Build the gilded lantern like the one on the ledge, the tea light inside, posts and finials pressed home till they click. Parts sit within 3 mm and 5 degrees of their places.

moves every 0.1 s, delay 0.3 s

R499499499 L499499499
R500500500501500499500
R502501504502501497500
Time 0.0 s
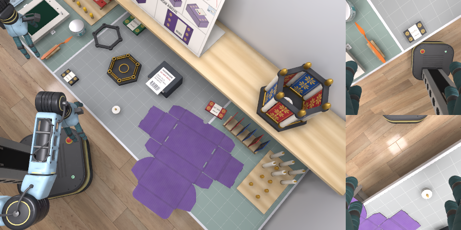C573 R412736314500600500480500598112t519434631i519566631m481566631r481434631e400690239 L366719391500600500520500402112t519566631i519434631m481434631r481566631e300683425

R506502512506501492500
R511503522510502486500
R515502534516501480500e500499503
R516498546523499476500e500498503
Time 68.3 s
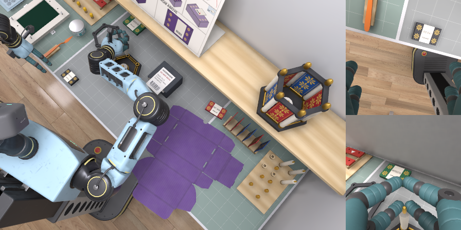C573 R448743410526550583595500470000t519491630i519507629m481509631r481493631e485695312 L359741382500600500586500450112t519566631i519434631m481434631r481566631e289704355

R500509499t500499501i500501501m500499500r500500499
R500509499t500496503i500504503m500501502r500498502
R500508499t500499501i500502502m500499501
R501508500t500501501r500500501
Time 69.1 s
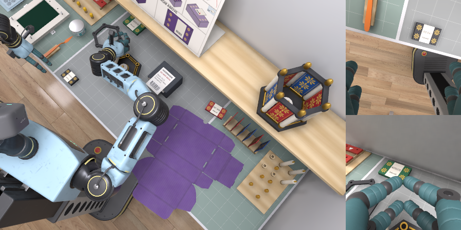C573 R448748411526550583595500470000t519492631i519508631m481507632r481493632e485698313 L359741382500600500586500450112t519566631i519434631m481434631r481566631e289704355

R501507499t500512493i500481489m500479488r500521488
Rt500506497i500490495m500488494r500512494
Rt500501500i500498499m500495498r500504498
Rt499500500m500496498
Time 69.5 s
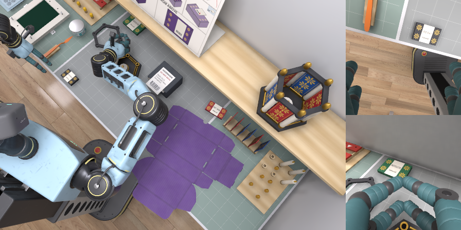C573 R448752412526550583595500470000t519494630i519505630m481506631r481495631e484700314 L359741382500600500586500450112t519566631i519434631m481434631r481566631e289704355

Rt500500499r500504498
Rt500501499
hold
R500494498m500496498r500504498
R500489498
R500485498
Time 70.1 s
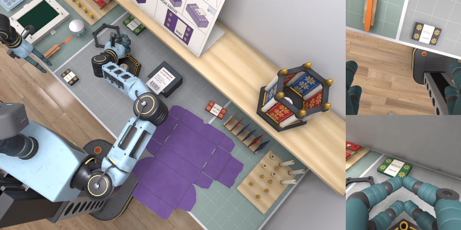C573 R448752412526550583595500470000t519492630i519506630m481507631r481494631e484700314 L359741382500600500586500450112t519566631i519434631m481434631r481566631e289704355

R500485498
R500489498
hold
R500497499
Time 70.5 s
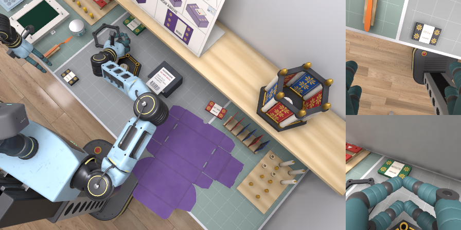C573 R448749411526550583595500470000t519492630i519506630m481507631r481494631e485698313 L359741382500600500586500450112t519566631i519434631m481434631r481566631e289704355

hold
hold
Rr500503498
R501500494t500499500i500499499m500499499r500500499e501495498
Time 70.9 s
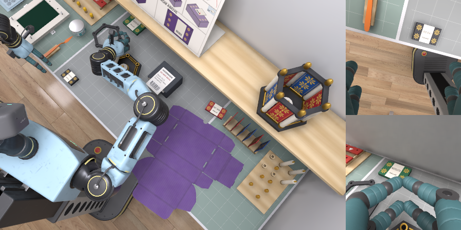C573 R448747412526550583595500470000t519492630i519506630m481507631r481494631e485698313 L359741382500600500586500450112t519566631i519434631m481434631r481566631e289704355

R502500484t500487503i500513502m500514502r500486502e507494494
R502502473499499500500t500471502i500530502m500531502r500468502
R501504463498499501500t500468500i500535500m500536500r500463500
R500508457r500472499
R497510455498500501500i500515498m500514498r500486498
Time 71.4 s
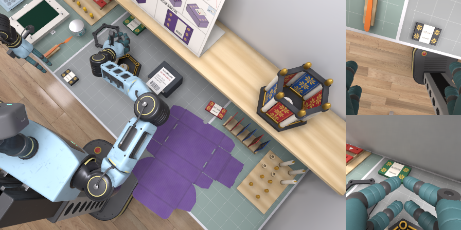C573 R448747409526550583595500470008t519486632i519511631m481512632r481488632e485697313 L358741382500600500586500450112t519566631i519434631m481434631r481566631e289704355

R494513456498500501500
R490515457497500501500t500499500i500502500
R487517458
R484518460497500500500e500504501
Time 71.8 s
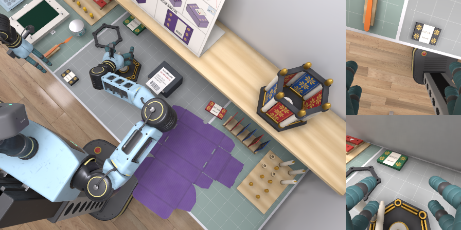C573 R447750394525552582596500471067t519458631i519542631m481543631r481457631e492696307 L359741381500600500586500450112t519566631i519434631m481434631r481566631e289705355

R481519463m500499500r500501500e496504505
R477521467498499500500
R472523473498499501500
R469525482497499501500
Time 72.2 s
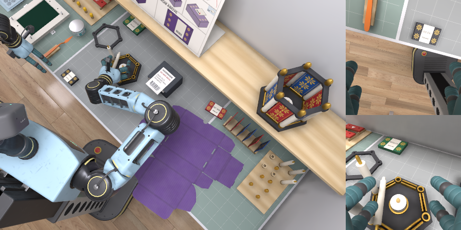C573 R443756381524554581596500471068t519458631i519542631m481543631r481457631e493697307 L359741381500600500586500450112t519566631i519434631m481434631r481566631e289704355

R469524490
R473520498
R480514502
R489508502499500500500
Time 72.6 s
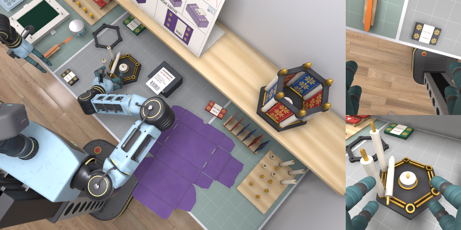C573 R433764375523556579596500472068t519458631i519542631m481543631r481457631e487702312 L359740381500600500586500450112t519566631i519434631m481434631r481566631e289704355

hold
hold
hold
Rm500495500r500505500
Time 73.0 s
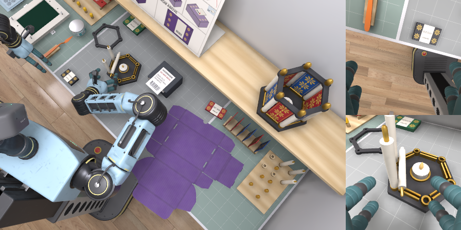C573 R428768375523557579596500472068t519458631i519542631m481543631r481457631e483705315 L358741382500600500586500450112t519566631i519434631m481434631r481566631e289704355

Rm500494500r500506500
Rr500506500
Rm500495500r500505500
Rm500496500r500504500
Rm500496500r500504500
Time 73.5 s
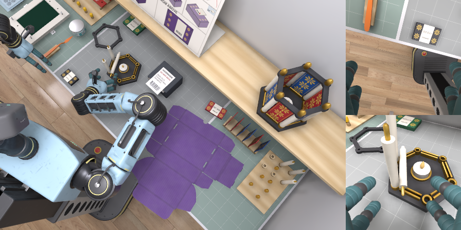C573 R428768375523558579596500472068t519458631i519542631m481538631r481462631e483705315 L358741382500600500586500450112t519566631i519434631m481434631r481566631e289704355

Rm500496500r500504500
Rr500504500
Rm500497500
Rm500497500r500503500
Rm500497500r500503500
Rm500497500r500503500
Rm500497500r500503500
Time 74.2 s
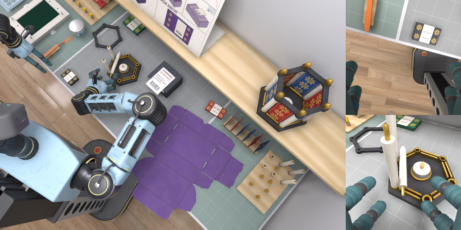C573 R428768375523558579596500472068t519458631i519542631m481531631r481469631e483705315 L358741382500600500586500450112t519566631i519434631m481434631r481566631e289704355

Rm500497500r500503500
Rm500497500r500503500
Rm500497500r500503500
Rm500497500r500503500
Rm500497500r500503500
Rm500497500r500503500
Rm500497500r500503500
Rm500497500r500503500
Rm500497500r500503500
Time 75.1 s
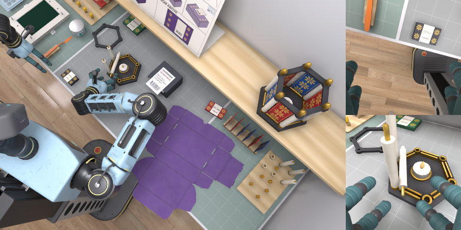C573 R428768375523558579596500472068t519458631i519542631m481524631r481477631e483705315 L358741382500600500586500450112t519566631i519434631m481434631r481566631e289704355

Rm500497500r500503500
Rm500497500r500503500
Rm500497500r500503500
Rm500497500r500503500
Rm500497500
hold
R501500500r500501500
R502505506
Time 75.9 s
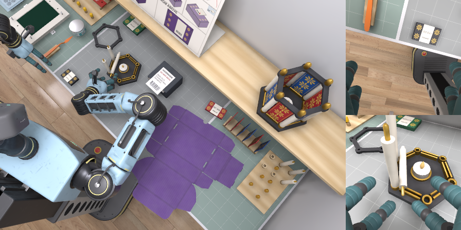C573 R428768375523558579596500472068t519458631i519542631m481518631r481482631e483705315 L358741382500600500586500450112t519566631i519434631m481434631r481566631e289704355

R503510512
R504513515
R505513516
R505512513
R504510510
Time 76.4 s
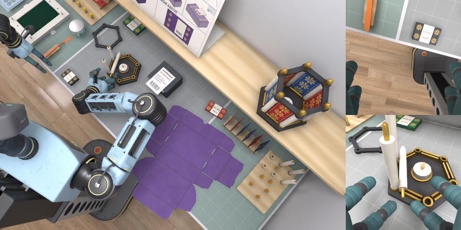C573 R428770378523558578596500472068t519458631i519542631m481517631r481483631e482707316 L358741381500600500586500450112t519566631i519434631m481434631r481566631e289704355

R503507507
R502504505
hold
hold
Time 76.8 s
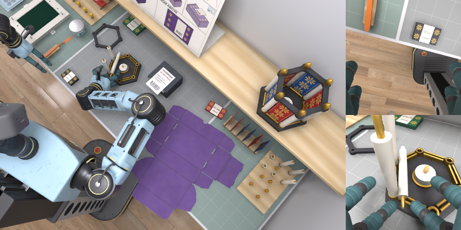C573 R430774382523558578596499472068t519458631i519542631m481517631r481483631e482708316 L358741382500600500586500450112t519566631i519434631m481434631r481566631e289704355

hold
Rr500503501
Rm500497501r500508498
Rm500492497
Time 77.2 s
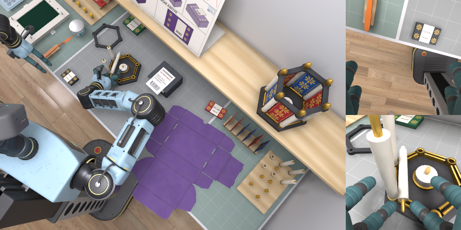C573 R430775384523558578596499472068t519458631i519542631m481516631r481483631e481709316 L358741381500600500586500450112t519566631i519434631m481434631r481566631e289704355

Rr500508497
Rr500507497
Rm500496498r500507497
Rm500496499r500507497
Rm500495498r500507497
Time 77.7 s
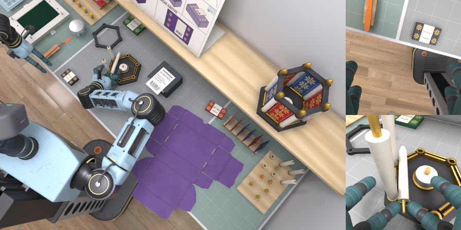C573 R430775384523558578596499472068t519458631i519542631m481510629r481491630e481709316 L359741382500600500586500450112t519566631i519434631m481434631r481566631e289704355

Rm500494498
hold
hold
R500498499m500494497
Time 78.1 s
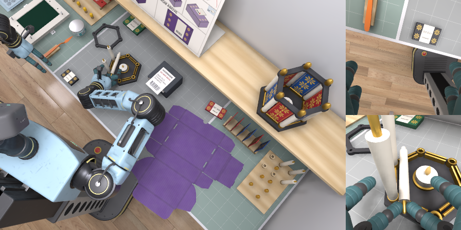C573 R430775384523558579596500472068t519458631i519542631m481511629r481492629e481709316 L358741382500600500586500450112t519566631i519434631m481434631r481566631e289704355

R500497499
R500495497
R499494495
R498494492
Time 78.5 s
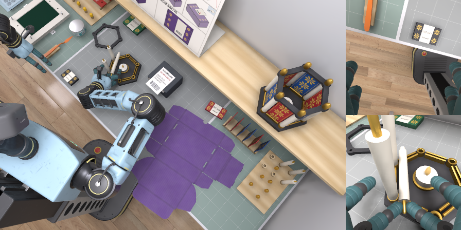C573 R430775384523558579596500472068t519458631i519542631m481510629r481492629e481709316 L358741382500600500586500450112t519566631i519434631m481434631r481566631e289704355

R497495490
R498497491
hold
R500499497
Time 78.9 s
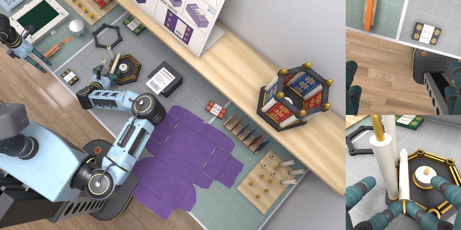C573 R430773382523558579596500472068t519458631i519542631m481510629r481492629e482708316 L359741382500600500586500450112t519566631i519434631m481434631r481566631e289704355

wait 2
R502490499
R503481500
R503474500
R503471500
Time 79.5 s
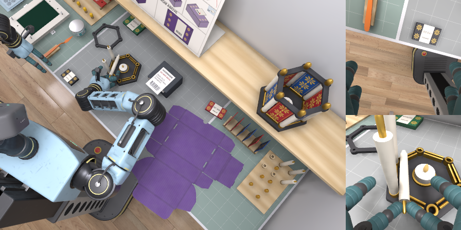C573 R429773381523558579596500472068t519458631i519542631m481510628r481492629e482708316 L358741382500600500586500450112t519566631i519434631m481434631r481566631e289704355

R502470501
R503470502
R504471504
R506472506
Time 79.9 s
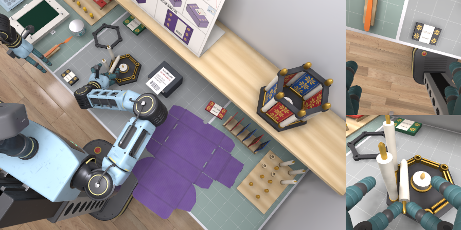C573 R430766381523558578596500472068t519458631i519542631m481510629r481492629e484704315 L359741382500600500586500450112t519566631i519434631m481434631r481566631e289704355

R507475506e503485495
R507477507
R507481505
R506482504
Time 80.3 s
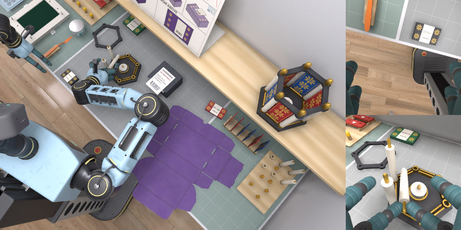C573 R431756383523558578596500473068t519458631i519542631m481510628r481492629e486698312 L358741382500600500586500450112t519566631i519434631m481434631r481566631e289704355

R505483501
R505484499
R506484497
R506485495
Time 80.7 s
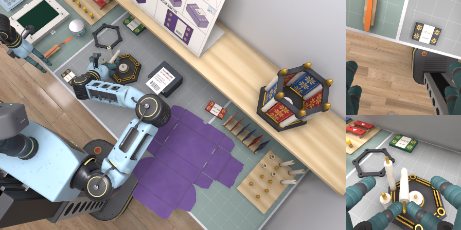C573 R433749385523558579596500473068t519458631i519542631m481510628r481492629e487695311 L358741382500600500586500450112t519566631i519434631m481434631r481566631e289704355

R507486492
R508488490
R509491488
R510494487
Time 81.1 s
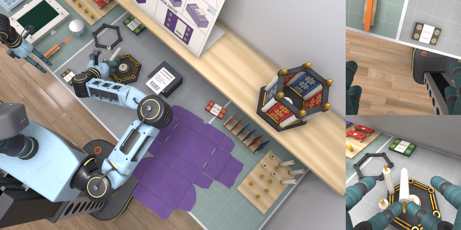C573 R435745385523558579596500473068t519458631i519542631m481510628r481492629e489693309 L358741382500600500586500450112t519566631i519434631m481434631r481566631e289704355

R509496485
R508498486
R506499489
R504500494500501500500
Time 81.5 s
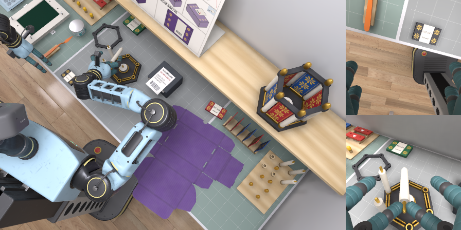C573 R438742381523557579596500473068t519458631i519542631m481510628r481492629e493691305 L359741382500600500586500450112t519566631i519434631m481434631r481566631e289704355

hold
hold
hold
R500499499497501501500
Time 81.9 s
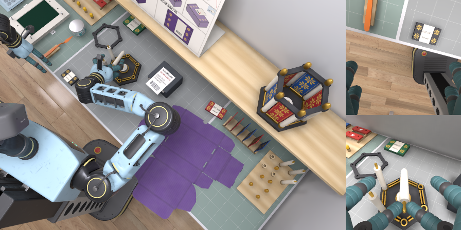C573 R440741378523557579596500472068t519458631i519542631m481510628r481492629e494691303 L359741381500600500586500450112t519566631i519434631m481434631r481566631e289704355

R501498500493503502500
R501498501489504504500
R501498502487506505500
R501498502485506506500
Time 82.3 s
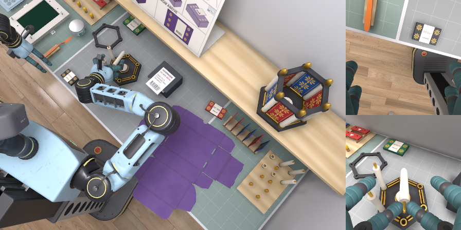C573 R440742378523559577596500471068t519458631i519542631m481510628r481492629e494690304 L359741382500600500586500450112t519566631i519434631m481434631r481566631e289704355

R502498502484506506500
R502498502484506506500
R502499501485506506500
R501499501485506507500
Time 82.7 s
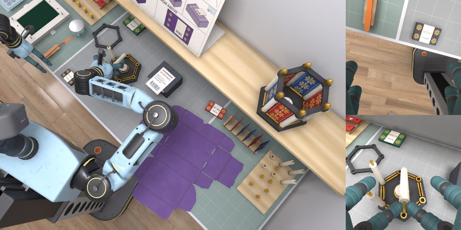C573 R440741379524569568594500466068t519458631i519542631m481510628r481492629e493690305 L359741382500600500586500450112t519566631i519434631m481434631r481566631e289704355

R501500501485506507500
R502500501485506508500
R502501501485506508500
R502501501485507508500
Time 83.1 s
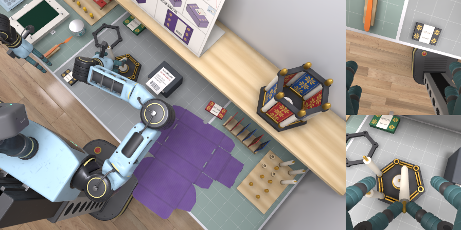C573 R441741379523582552592500460068t519458631i519542631m481510628r481492629e490690307 L359741382500600500586500450112t519566631i519434631m481434631r481566631e289704355

R502502501485507508500
R503502501485506508500
R503503501486506509500
R503503501486506509500
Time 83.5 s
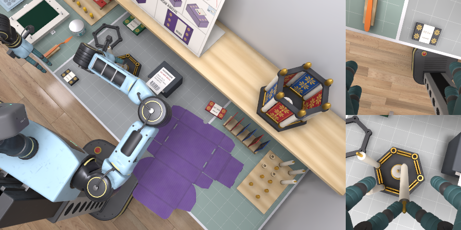C573 R441742380518593533588500452068t519458631i519542631m481510628r481492629e487692310 L359741382500600500586500450112t519566631i519434631m481434631r481566631e289704355

R502504501486506509500
R502505500486506509500
R502505500487507509500
R503505500487507510500
